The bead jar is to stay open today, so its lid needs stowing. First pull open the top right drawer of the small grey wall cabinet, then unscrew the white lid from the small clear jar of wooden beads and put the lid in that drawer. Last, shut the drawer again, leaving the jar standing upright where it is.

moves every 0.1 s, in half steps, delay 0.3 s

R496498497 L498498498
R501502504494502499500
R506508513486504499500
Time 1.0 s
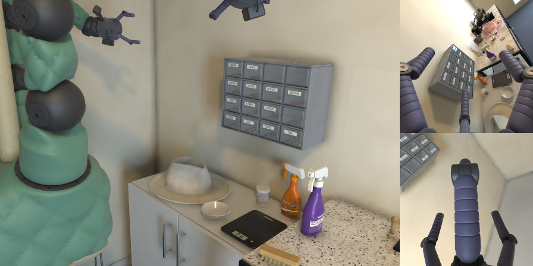C517 R515478437484507598403478486102e444447396 L436497565581507442443530424102e350454531

R515518527473506501500 L496496499
R523526539461510501500 L496496499
R531536551449514498500
R538544558444520493494
R544550566441524488500
R549554573442528483487
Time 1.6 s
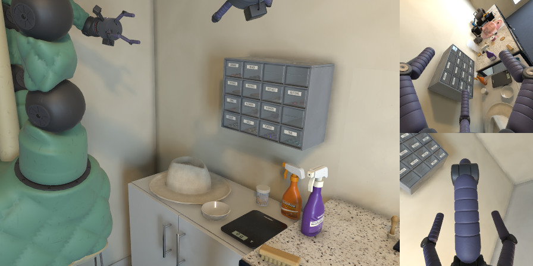C517 R517481441487519597403477491102e442446396 L436497565581507442443530424102e350454531

R554556580445530477500
R559558585449532470480
R564560590457534461500
R567560595464534454480
R568560599475530448500
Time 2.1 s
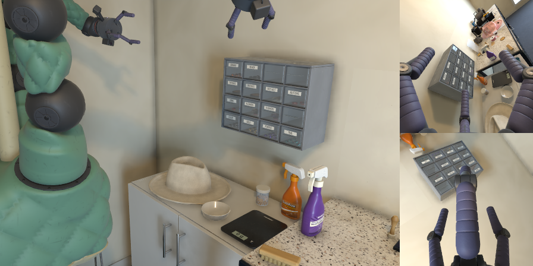C517 R528493457507559580402488517081e438446394 L436497565581507442443530424102e350454531

R568560601484526446480
R567558605495520444500
R567558607505514444480
R558552597512510449500e574510547
R545542580516504460500e570508550
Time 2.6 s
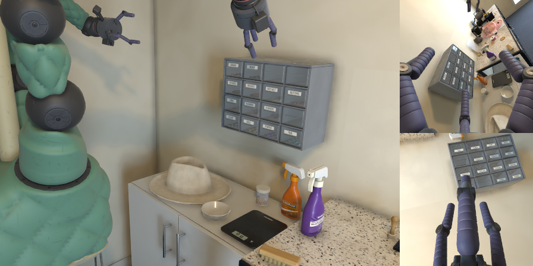C517 R542506477544567561410525537043e444448395 L436497566581507442443530424102e350454531

R534534564518502471500
R528528554519500477500
R533534561523500476495
R544542576530502469500
R554550590535502466500
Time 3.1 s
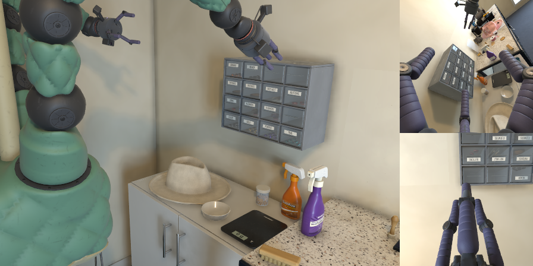C517 R553515494563547562423546544029e456449403 L436497566581507442443530424102e350454531

R556552590538504465500
R550546579535504468500
R537536560530506473500
R523522537522504480500
hold
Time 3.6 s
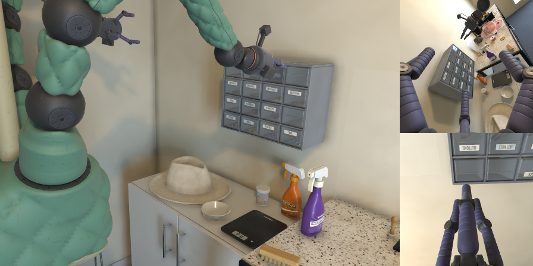C517 R562524511571520568433550555024e473458417 L436497566581507442443530424102e350454531

hold
hold
hold
hold
R500498500
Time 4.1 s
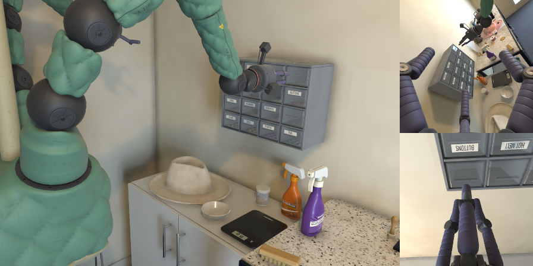C517 R568529519573500568441550563024e484468428 L436497566581507442443530424102e350454530

R498498500
R504498503
R512496511
R526496523
R536496534
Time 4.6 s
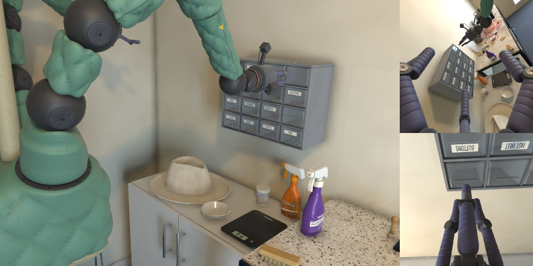C517 R568530519573500568441550563024e484468428 L436497566581507442443530424102e350454531

R541498539
R541498539
R538498536
R533496529
R526496521
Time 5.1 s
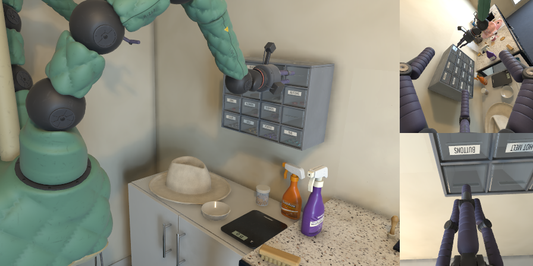C517 R574530526573500568441550563024e488472433 L436497566581507442443530424102e350454531

R517496516
R511496508
hold
hold
R498496498
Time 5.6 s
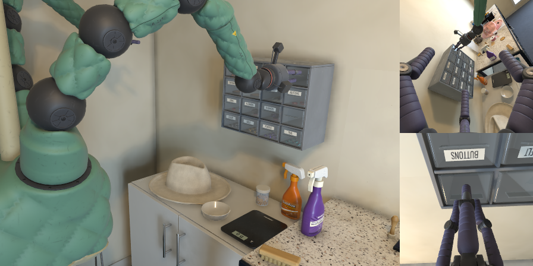C517 R580530531573500568441550563024e491475437 L436497566581507442443530424102e350454530

R498496498500502500476
hold
hold
hold
hold
hold
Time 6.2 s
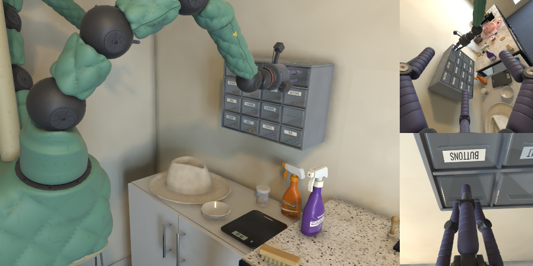C517 R581529532574500567442550564024e491475438 L436497566581507442443530424102e350454530

hold
hold
R493498493
R487498485
R476498477
R464498466
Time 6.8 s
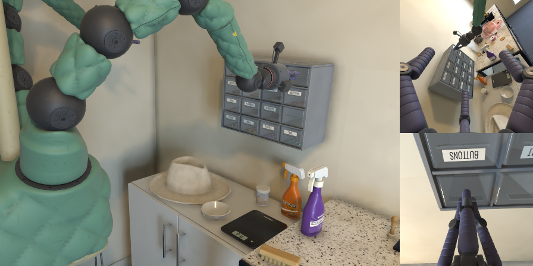C517 R581529532574500567442550564008e491475438 L436497566581507442443530424102e350454531

R450498454
R441498446
R438498443
R440498443
R441498446
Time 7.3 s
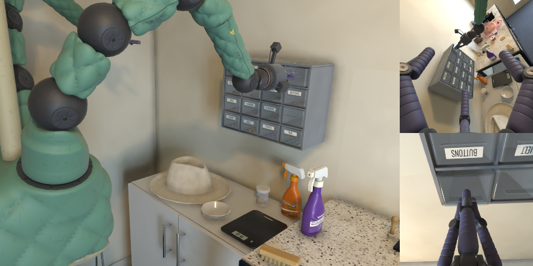C517 R577529528574500567442550564007e489472435 L436497566581507442443530424102e350454530

R445498448
R452498456
R460498464
R471498472
R479498482500498500511
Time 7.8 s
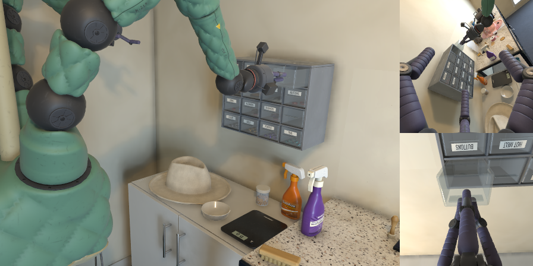C517 R565529517574500567442550564007e482466427 L436497566581507442443530424102e350454531

R488498487
hold
hold
hold
hold
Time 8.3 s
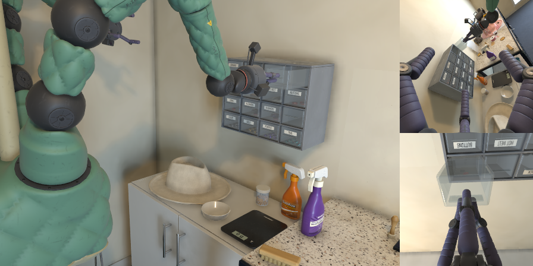C517 R559529512574500567442550564007e479464423 L436497566581507442443530424102e350454531

hold
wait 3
R498494498
R497494495
hold
hold
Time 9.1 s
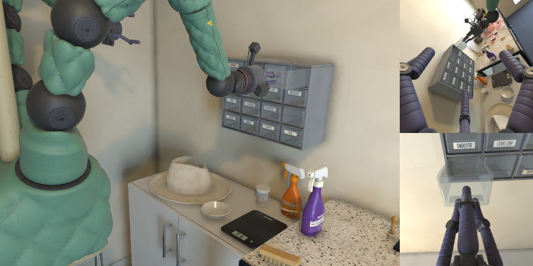C517 R559529511574500568441550564019e479464422 L436497566581507442443530424102e350454531

R498496498
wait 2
R488498489494500501500 L507506497510500500500
R480498480485498501500 L517514495520500500500
R470498474469494500500 L530526494535500499500
R471500472456490497504 L538534491547498497496
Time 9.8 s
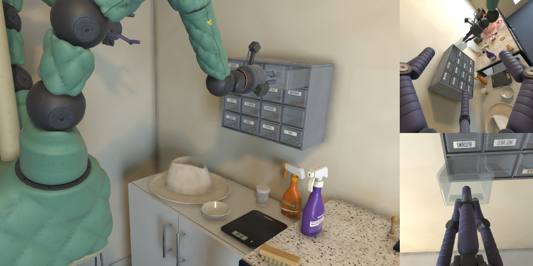C517 R558529511574500568441550563019e479464422 L436497566581507442443530424102e350454531

R470502474446486496500 L546540493558500497500
R470504476440482494512 L553544492562502498495
R467504479436478494500 L554548494565504499500
R467502481436476494519 L554548494566506497500
R465504483436472494500 L554546496566508497500
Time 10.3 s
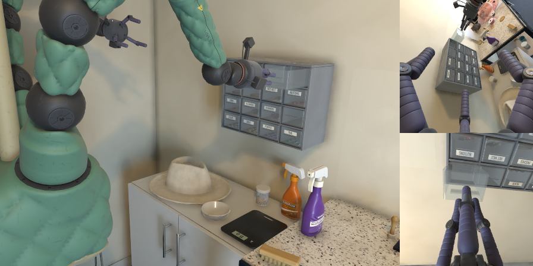C517 R552530506569520570439568541019e470457414 L445505565581525447443555438102e352453529

R463504483438470494507 L552544494566512497497
R462506484438468494500 L552544494566514497500
R462504486440466494508 L552544494566516497500
R463506489442462497500e493486497 L550544495564516496500
R462506488444460497507e502484502 L550544495564518496497
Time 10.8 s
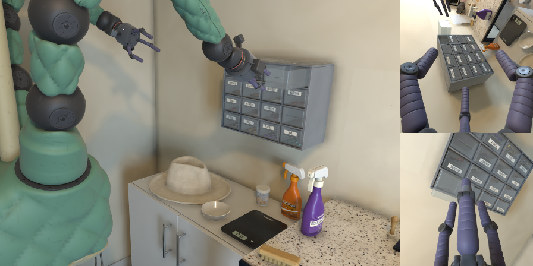C517 R546531503559545567439579500045e463453410 L455514564579544457442576470094e354453529

R463504491445458499500 L550544495564520496500
R461508490445458499507 L550544494564522496500
R463506493447456502500 L550542495562522498500
R461504490449456502507 L548540493562524498500
R461504490450454505500 L548540495562524498500
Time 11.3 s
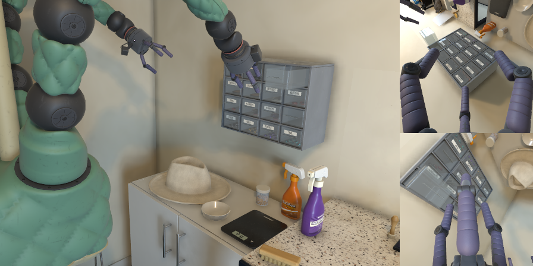C517 R539533501543570557449571452061e461450408 L466524564575559471443581515091e359453529

R463504489450452506503 L550540495562526498496
R463504491451452509500 L550540495562526498500
R463504491453452511500 L550540495560528497495
R463504491453452513500 L548540495559528499500
R463504489454452515500 L548540495559528499500
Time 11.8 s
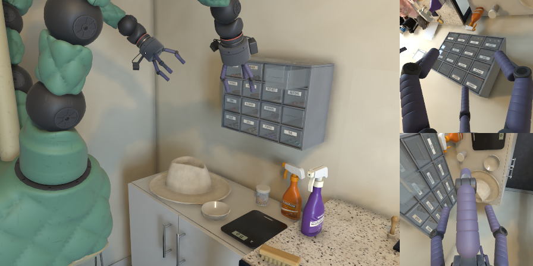C517 R532535499526589539470545416076e463450412 L477533563572568486451565558091e365454529

R465502489458454516500 L548538495559528499500
R467502490462458517500 L550538495559530499500
R473500493469464514500 L550538494559530499500
R479500494475472511500 L550538495559530499497
L548540495559530499500
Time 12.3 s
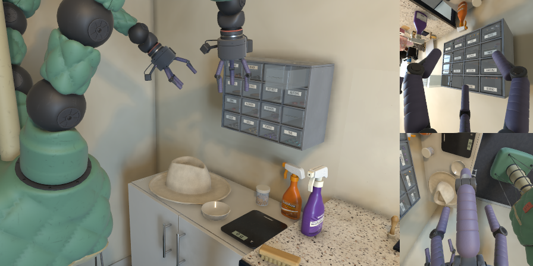C517 R525536498507599513499513401076e468452421 L488542562571570501467533588086e374456530

L548538495559530499500e562512514
R496496497498498502500 L546536493557528501500e569504522
L546534495553526500500
L546534495553526500500
L548536495555528499500
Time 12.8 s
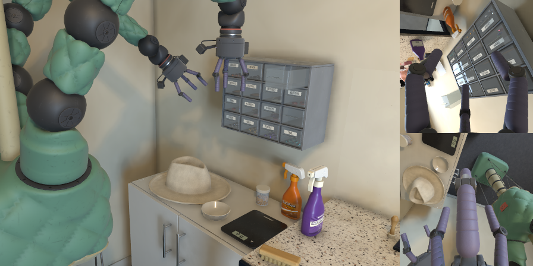C517 R522536497500600500514500401076e471454428 L499551562573567514488492599083e384460531

L548536493557528499500
L550538494559528499500
L552540494561528500500
L554540494562526498500
L554540494562526498500
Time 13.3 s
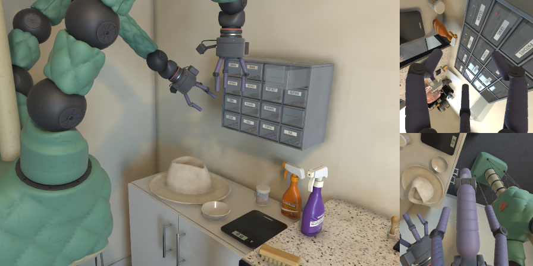C517 R522536497500600500515500401076e471454428 L509559561576560525508454588083e397463534

L554540492562524496500
L554538494562524496500
L554540492562522494500
L552538494560520493500
L548536493556516493500
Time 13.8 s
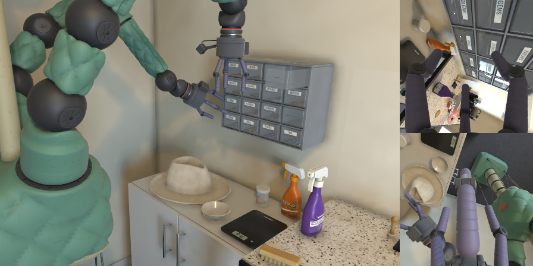C517 R522536497500600500515500401076e471454428 L521568560582546533521421557083e411473535

L540530496548514493500
L531524496538510495500
L519514498525506497500
hold
hold
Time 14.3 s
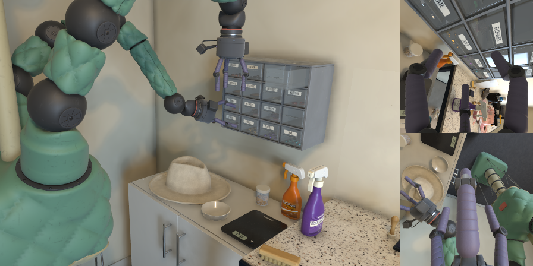C517 R522536497500600500515500401076e471454428 L532577559588529538524404518083e424488536

L498496500502500498500
hold
hold
hold
hold
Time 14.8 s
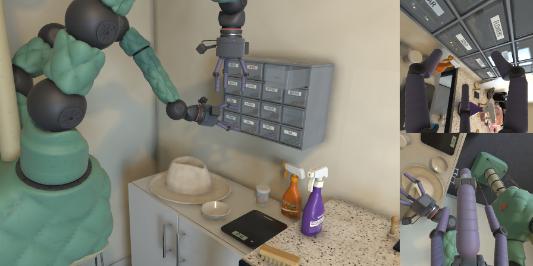C517 R522536496500600500515500401076e471454428 L534578559589524538523403509083e427493536

R496498501 L494494499
R494498501
L494494501
hold
R496496501 L496496501
L496496499
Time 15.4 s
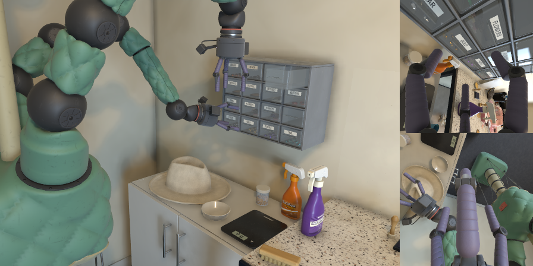C517 R522536497500600500515500401076e471454428 L534578559589524538522403509083e427493536

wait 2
R496500499 L496500499
R496508499e503514505 L496508499e503514505
R496520499e503526505 L496518499e503524505
R496530499e503538505 L498530500e503538505
R498540500e503548505 L498540500e502548502
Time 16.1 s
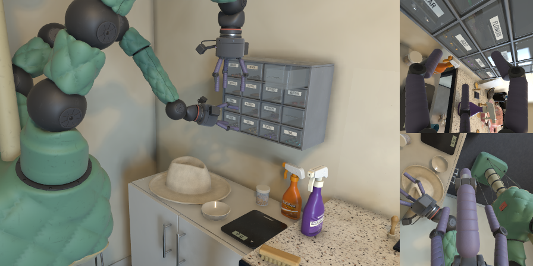C517 R521537497500600500515500401076e471454428 L534578559589524538522403509083e427493536

R496550499e505554505 L498548500e502556502
R496560499e505560507 L496560499e503566505
R496566499e507562507 L496564499e505570505
R498564500e505562507 L496564501e505570505
R498558500e505560505 L498558500e504564503
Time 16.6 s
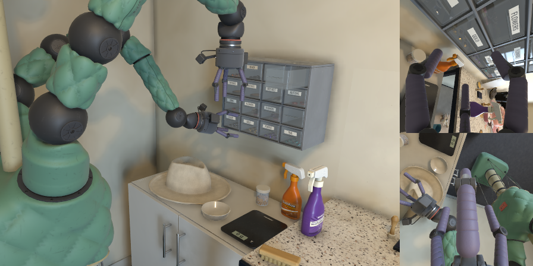C517 R522545497500600500515500401076e471461428 L534586559589524538523403509083e427499536

R496552499e503558505 L498552500e502562502
R496550499e503560505 L496550499e502560502
R496552501e503560507 L496552499e500560502
R496550501e503560505 L498550500e500558502
R496552501e503560505 L498552500e500560502
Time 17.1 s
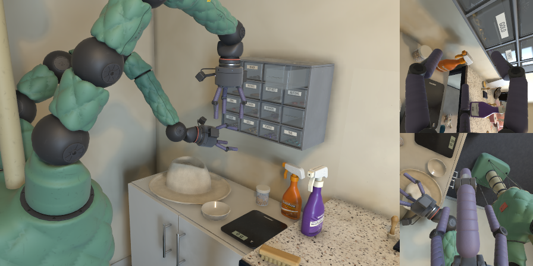C517 R522559497500600500515500401076e471475428 L534601559589524538523403509083e428515536

R496554499e503560505 L498552500e502562502
R496556499e505562505 L496556499e502564502
R498556500e505562505 L496556499e502564502
R498556500e503562505 L496556499e502564502
R496556499e503562505 L498556500e502564502
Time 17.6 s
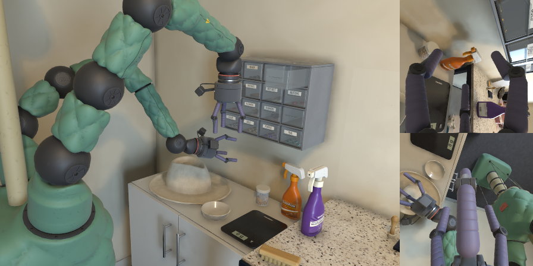C517 R521571497500600500515500401076e471487428 L534612559589524538523403509083e428527536

R496556499e503562505 L498554500e502562502
R496556499e503562505 L498556500e502564502
R498554500e503562505 L496554499e500562502
R498556500e503562505 L496556499e500564502
R498556500e503562505 L498556502e502564502
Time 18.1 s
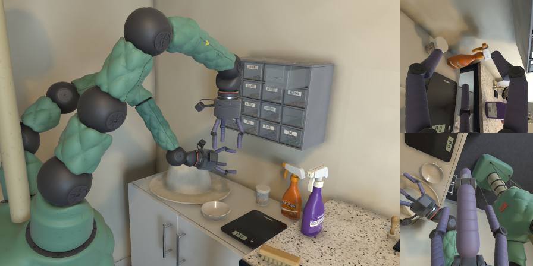C517 R521584497500600500515500401076e471500428 L534625559589524538523403509083e428539536

R496556499e503562505 L498554500e502562502
R496556501e503562505 L498556500e502564502
R496554501e503562505 L498554500e500562502
R496552499e503562505 L498552500e500562502
R498546500e501562504 L498544502e498556502
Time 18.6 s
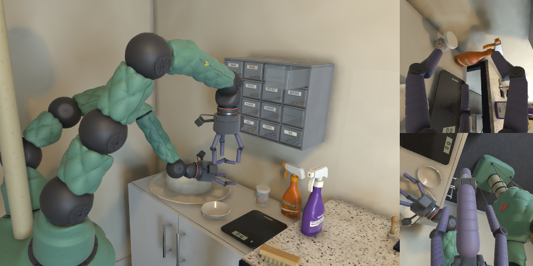C517 R522595497500600500515500401076e471510428 L534636559589524538523403509083e428549536

R498536500e501552504 L496536499e498546502
R498524500e501538504 L496524499e498534502
R496512499 L496512499
L498504500
hold
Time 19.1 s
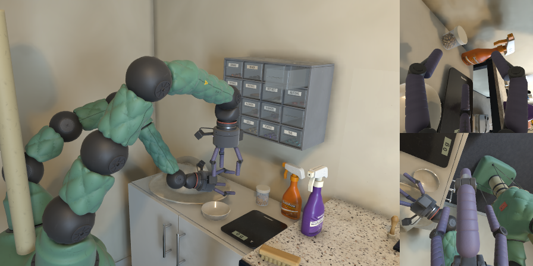C517 R521605497500600500515500401076e471522428 L534646559589524538523403509083e427560536

hold
L513506509
L529510516
L552520528
L566524535
L579530544498500500500
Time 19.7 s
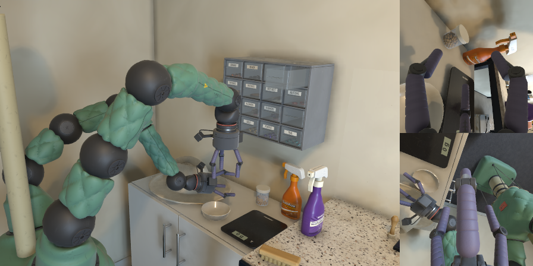C517 R521606497500600500515500401076e471524428 L534648559589524538523403509083e427562536

L583530545
L575528541
L561522534
L537512521
L516504511
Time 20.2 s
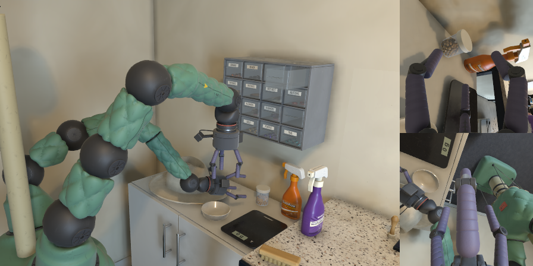C517 R521606497500600500515500401076e471524428 L548653567589525538523403510083e434574537

hold
hold
hold
L509502504
L522508510500500500497
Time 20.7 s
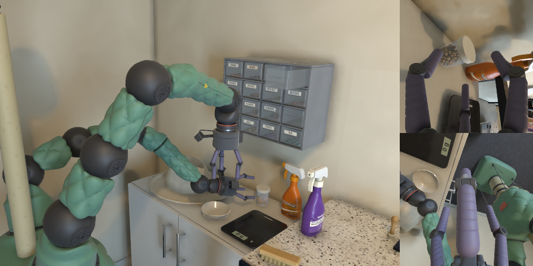C517 R521606497500600500515500401076e471524428 L557657571589524538522403510083e438583536

L538514516
L545516521
L549514522
L548512524
L545510521
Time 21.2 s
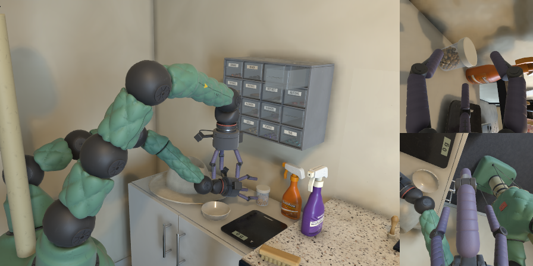C517 R521606497500600500515500401076e471524428 L561659573589525538523403510080e440587536

L535506517
L524502511
L513500507
L506498503
L502498502500500498471
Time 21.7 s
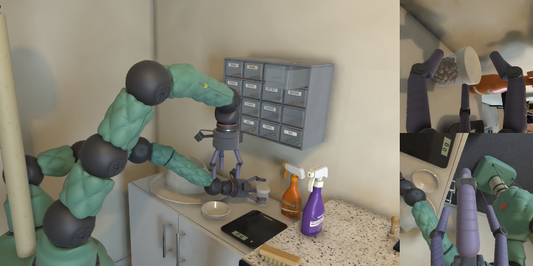C517 R522606497500600500515500401076e471524428 L571662577589525538523403510080e444601533

hold
L500498500
hold
hold
hold
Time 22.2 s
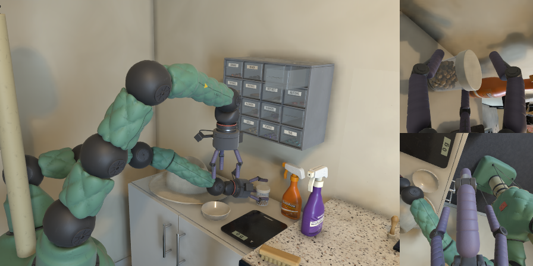C517 R521606497500600500515500401076e471524428 L573663578589524538522403510073e445605531

hold
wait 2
L492480498
L488464498
L481434494
L472416486
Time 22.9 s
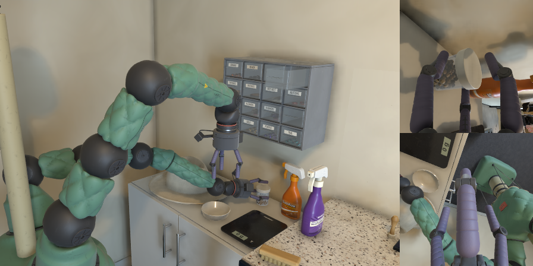C517 R522606497500600500515500401076e471524428 L573663578589524538522403510065e445606531

L452410466500502500500
R495498503 L432416444500506500500
R495504515 L412438420500508502500
R494512531500498498500 L402460407500510500500
R493524547500496498500 L397480400500510500500
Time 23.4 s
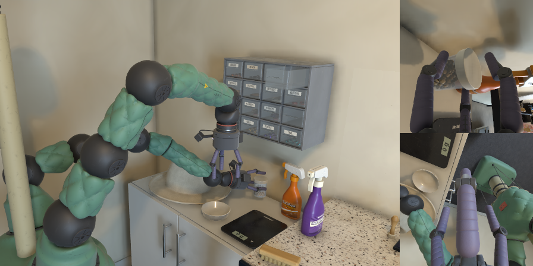C517 R522606497499600500515500401076e471524428 L568649575589524538522403510065e442590533

R492530560500494498497 L396490398500510500500
R491534566500492500500 L396492398500510500500
R490534569500492500497 L394492398500510500500
R491534568500492500500 L394492396500510500500
R489534567500494498500 L396494396500510500500
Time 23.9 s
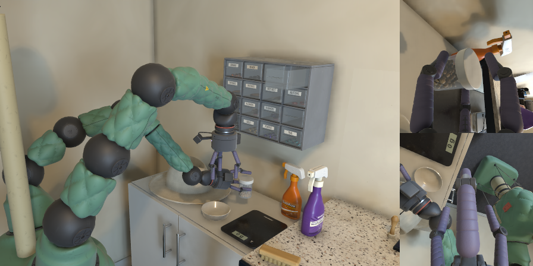C517 R521611505500600500517500401076e473526433 L548643556592524532523403508065e432566533

R491534568502494498500 L403494404500510500500e479456484
R491534566502494498500 L411494411500508500500e485464481
R492530560502494500500 L426494429500508500500
R492524549 L444496444
R494514531500496498500 L466496467
